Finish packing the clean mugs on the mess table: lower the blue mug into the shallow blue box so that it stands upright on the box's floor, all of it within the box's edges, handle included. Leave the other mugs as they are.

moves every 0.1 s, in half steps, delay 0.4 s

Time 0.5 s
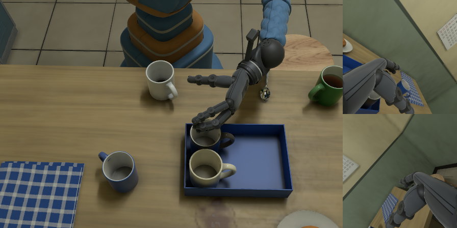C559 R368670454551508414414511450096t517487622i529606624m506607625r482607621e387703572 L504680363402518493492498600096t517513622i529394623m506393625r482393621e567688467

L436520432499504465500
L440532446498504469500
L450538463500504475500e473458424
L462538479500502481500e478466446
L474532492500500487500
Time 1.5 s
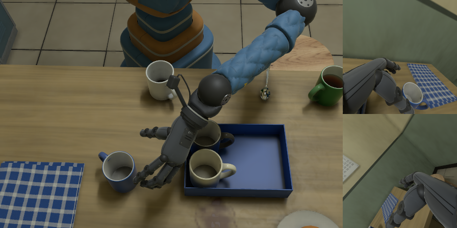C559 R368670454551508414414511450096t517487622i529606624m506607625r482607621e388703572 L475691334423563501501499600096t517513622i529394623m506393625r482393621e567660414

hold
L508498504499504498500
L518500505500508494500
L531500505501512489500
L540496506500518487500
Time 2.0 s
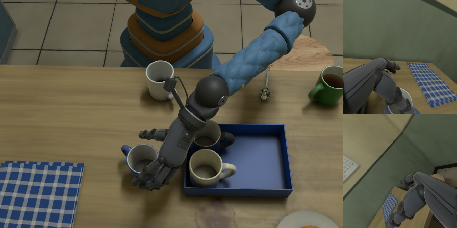C559 R368670454551508414414511450096t517487622i529606624m506607625r482607621e388703572 L474692334423564501501500600096t517513622i529394623m506393625r482393621e567660413

L538492507499520490500
L528488508498518494500
L517486507497514497500
L510488505497510499500
L506492504
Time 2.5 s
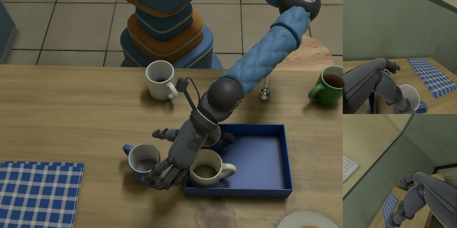C559 R369670454551508414414511450096t517487622i529606624m506607625r482607621e388703572 L482693334429570510513499599096t517513622i529394623m506393625r482393621e569657414

hold
L501496504
hold
hold
hold
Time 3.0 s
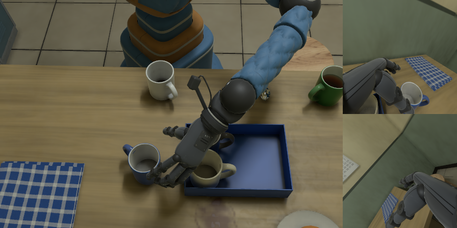C559 R368670454551508414414511450096t517487622i529606624m506607625r482607621e387703572 L486691335432572515522500598096t517513622i529394623m506393625r482393621e569658416

hold
L499494504
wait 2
L501498504e501490496
L497508505e501490496
L489520506e496498493
L478540509
L468554512
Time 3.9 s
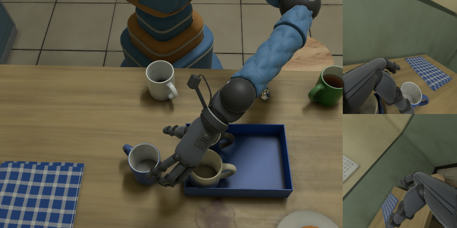C559 R368670454551508414414511450096t517487622i529606624m506607625r482607621e388703572 L486691336432572515522500598096t517513622i529394623m506393625r482393621e569658416

L466548511499500498500
L471536509t500498501i500502501m500503500r500503500
L476526510t500496501m500501500r500504500
L480520509t500488503i500507502m500504501r501506500
L485512505t500498501i500503501m500504500r500503500e491488484
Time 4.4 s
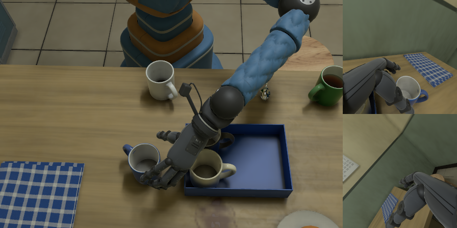C559 R368670454551508414414511450096t517487622i529606624m506607625r482607621e388703572 L480702338432572515522500598096t517513622i529394623m506393625r482393621e568657414

L493506504t500497500i500505500m500505500r500504500e491490486
Le496494493
Lt500493501i500503500m500501500
L501496502t500483502i500508501m500504500
Lt500498500i500503500m500502500r500503500
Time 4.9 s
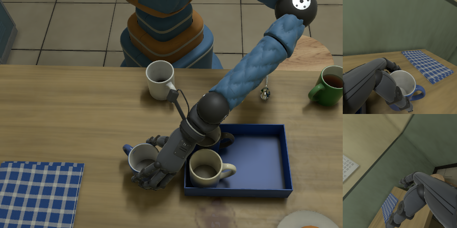C559 R369670454551508414414511450096t517487622i529606624m506607625r482607621e387703572 L474708339433572515522500598091t517506624i529399625m506398625r483399621e565655409

Lt500504499i499507500m500507500r501508500
Li500497500m500511500r501512500
Lm500512500r501512500
Lt500495501i500502500m500499500r500503500
Lt500481501i499513500m500501500
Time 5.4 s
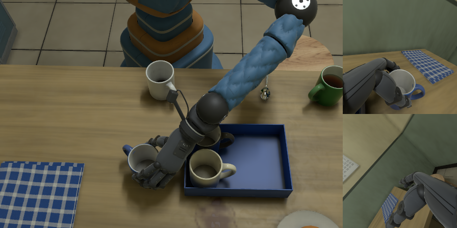C559 R368670454551508414414511450096t517487622i529606624m506607625r482607621e388703572 L474709339433572515522500598078t517499624i528406625m506402625r483403621e565654409

L499496504t501468500i499519500m500504500
Lt502467498i499518500m500508499
Lt502468497i499519499m500511499
L501490502i499520499r500501500
L501480502
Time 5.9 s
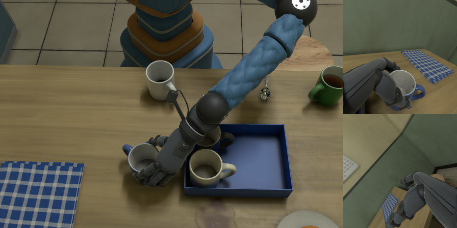C559 R368670454551508414414511450096t517487622i529606624m506607625r482607621e388703572 L474709339433572515522500598073t517498624i528409625m506408625r484412621e565654409

L501466502t504469497
L503454503
L508440504
L514434504
L516442505
L514460506
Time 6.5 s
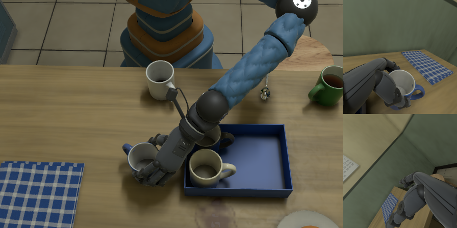C559 R368670454551508414414511450096t517487622i529606624m506607625r482607621e387703572 L474705339433572515522500598071t515496624i528409625m506408625r484412621e566654409

L508476504
hold
hold
hold
L508482504501494502500t505469497r500501500
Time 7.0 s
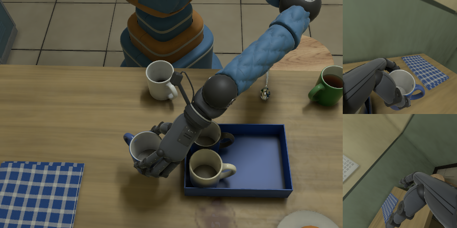C559 R369670454551508414414511450096t517487622i529606624m506607625r482607621e387703572 L477692339433573515522500598071t515496624i528409625m506408625r484412621e568655413

L514468506501486502500
L523460507500478500500
L530456509500470500500
L537454509500466500500e516512531
L541456510500464500500
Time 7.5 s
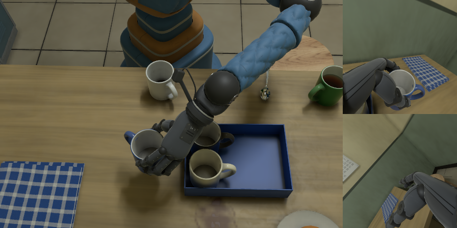C559 R368670454551508414414511450096t517487622i529606624m506607625r482607621e387703572 L479689339432572513519500598071t516496624i528409625m506408625r484412621e569656414

L543460509500464500500
L543466509500464500500
L543470509500462500500
L544474511500462500500
L544478511500464500500
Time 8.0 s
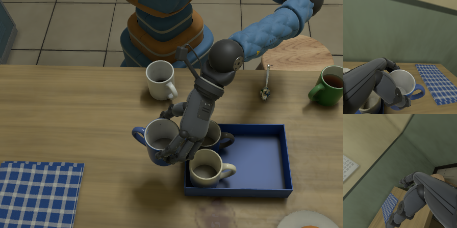C559 R368670454551508414414511450096t517487622i529606624m506607625r482607621e387703572 L488678340431572492488500599071t517496624i528409625m506408625r484413621e573660423

L543482509500464500500e502504508
L543484509501464502500
L544486511500464500500
L544490511502464499500
L543492509502464499500
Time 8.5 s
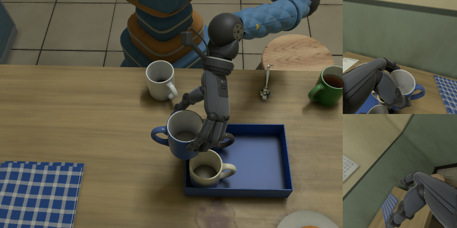C559 R369670454551508414414511450096t517487622i529606624m506607625r482607621e387703572 L501672341438572467453500588071t517496624i528409625m506408625r484413621e574665429

L543494509500464500500
L543498509500462500500e499494492
L545502509502462499500e499492490
L545502509502464499500e497496490
L545506509500464500500e497498490
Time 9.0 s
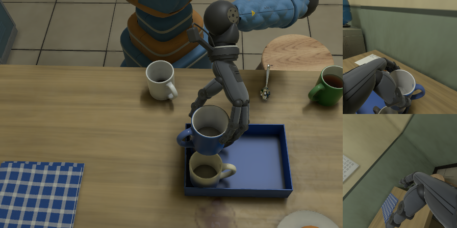C559 R368670454551508414414511450096t517487622i529606624m506607625r482607621e387703572 L514670343453571448425499566071t517496624i528409625m506408625r484413621e574667430

L545510509500464500500e497498490
L547514508500462500500e497498490
L547518508500462500500
L543524509502466499500
L538526507500470500500
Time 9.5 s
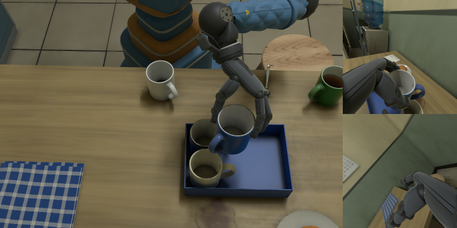C559 R369670454551508414414511450096t517487622i529606624m506607625r482607621e387703572 L527672344474572435406498535071t517496624i528409625m506408625r484413621e573667429

L531526505500476500500
L523524505500482500500
L516518505500490500500e498500501
L512514505500496500500e504498505
L506506504
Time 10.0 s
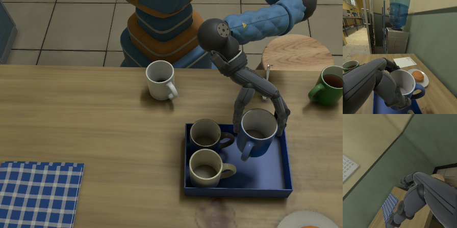C559 R369670454551508414414511450096t517487622i529606624m506607625r482607621e387703572 L540679345496572430400498503071t517496624i528409625m506408625r484413621e572668428

hold
hold
hold
hold
L501510504500498500500
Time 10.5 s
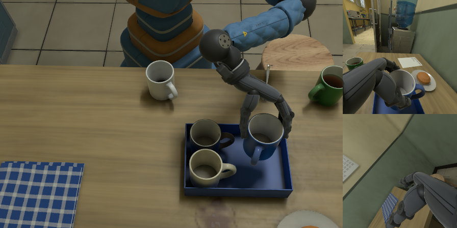C559 R369670454551508414414511450096t517487622i529606624m506607625r482607621e387703572 L543684345501572430400498496071t517496624i528409625m506408625r484413621e572669429

L501528504502496499500
L501550504503492497500
L499562504503492497500e491506492
L499560503501494497500e495506497
L501552504500498500500e494508502
L501540504
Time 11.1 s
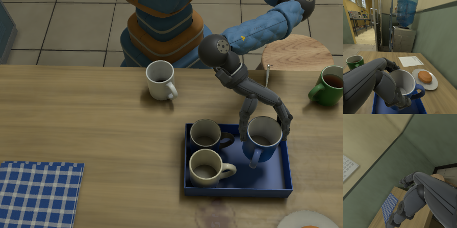C559 R369670454551508414414511450096t517487622i529606624m506607625r482607621e387703572 L544689345503573431400498494071t517496624i528409625m506408625r484413621e572670429

L501528504e492520509
L499516504e488526508
L499510503e490520507
Le494510502
hold
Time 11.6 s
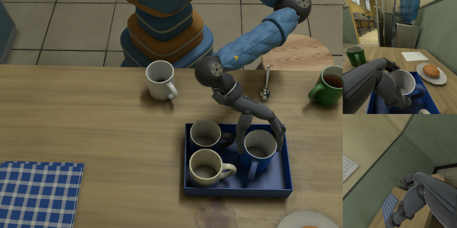C559 R369670454551508414414511450096t517487622i529606624m506607625r482607621e388702572 L544705345506573432400500491071t517496624i528409625m506408625r484413621e570672429

hold
hold
L501498504t503477499i499515500m500508499
Lt501492500i500505500m500503500
Lt500501500i500499500m500499500r500499500
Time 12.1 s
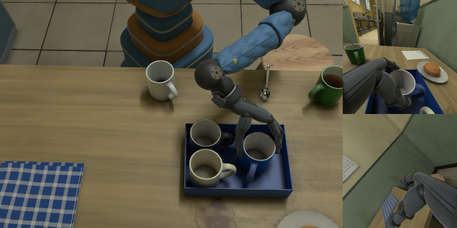C559 R368670454551508414414511450096t517487622i529606624m506607625r482607621e387703572 L544708345506573432400500491071t517496624i528409625m506408625r484413621e569676431

Lt500501500i500499500m500498500r500498500
Lt500501500i500498500m500498500r500497500
Lt500501500i500498500m500497500r500497500
Lt500505500i501494500m500495500r499493500
Lt500511499i501493501m500490500r499489500
Lm500492500r499490500
Li500496500r499492500
Li500497499
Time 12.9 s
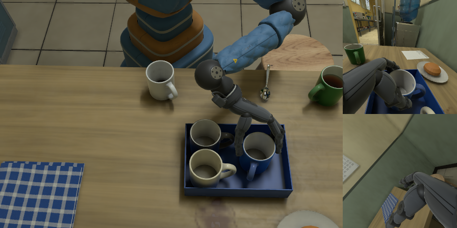C559 R368670454551508414414511450096t517487622i529606624m506607625r482607621e387703572 L544708345506573432400500491078t517499624i528406625m506405625r484410621e569676431

hold
L499494503r500499500
L498488507
L499482511
L501486508i500497499e484530516
L501492504i500497499e462562525
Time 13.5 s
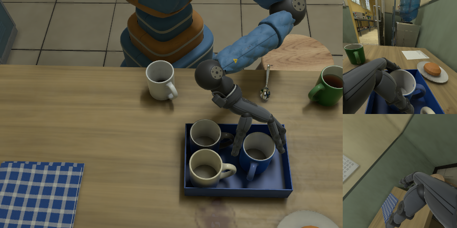C559 R368670454551508414414511450096t517487622i529606624m506607625r482607621e387703572 L544708345506573432400499491096t517510623i529398625m506396625r482397621e569677431

Le450570527
Le443568527
Le437566525
L499498503e430562523
Le425556520
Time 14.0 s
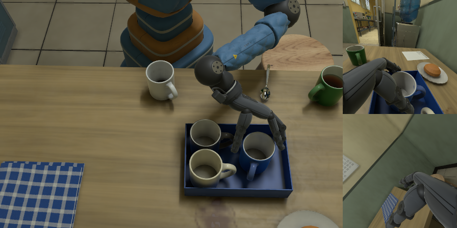C559 R368670454551508414414511450096t517487622i529606624m506607625r482607621e387703572 L544705346506573432400499491096t517510623i529398625m506396625r482396621e565683435

Le420550518
Le414546513
Le409538511
Le406532507
L500490506t500503499i500496499m500497500r500497500e419522503
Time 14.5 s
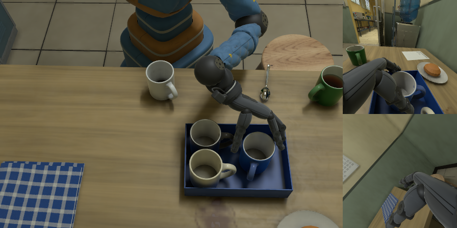C559 R368670454551508414414511450096t517487622i529606624m506607625r482607621e387703572 L543705346506574433400499491096t517510623i529398625m506396625r482396621e547701442

L499472517e458510501
L499450530
L496432541
L496422547
L495422550e476498476
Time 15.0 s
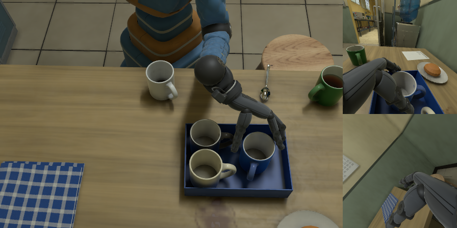C559 R368670454551508414414511450096t517487622i529606624m506607625r482607621e387703572 L543705347506574433400499491096t517511623i529397625m506396625r482395621e523710444

L495426550e453498471
L496434546e458496467
L499446536e462494468
L500460525e468494473
L499474517e483494480
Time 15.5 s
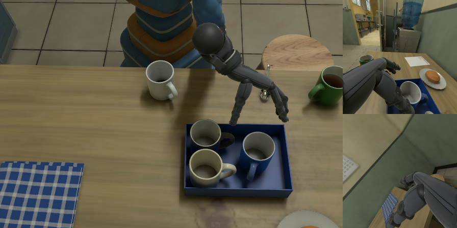C559 R368670454551508414414511450096t517487622i529606624m506607625r482607621e388703572 L542687358506573432400500491096t517513622i529394624m506393625r482393621e520710441

L501486508
hold
hold
L501498502
hold
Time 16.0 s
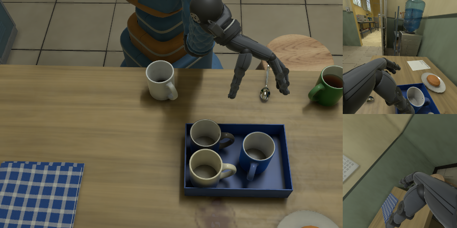C559 R368670454551508414414511450096t517487622i529606624m506607625r482607621e388703572 L542675367506573432400500491096t517513622i529394624m506393625r482393621e511708434

hold
hold
hold
hold
hold
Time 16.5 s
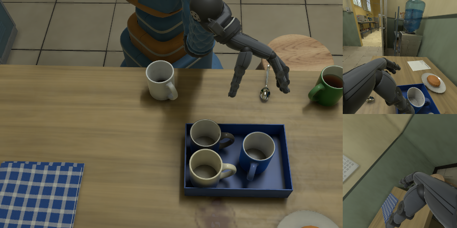C559 R368670454551508414414511450096t517487622i529606624m506607625r482607621e388703572 L542674367506573432400500491096t517513622i529394624m506393625r482393621e511708434

hold
hold
hold
hold
hold
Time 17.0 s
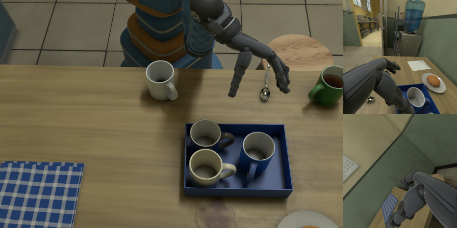C559 R368670454551508414414511450096t517487622i529606624m506607625r482607621e388703572 L542674367506573432400500491096t517513622i529394624m506393625r482393621e511708434

done
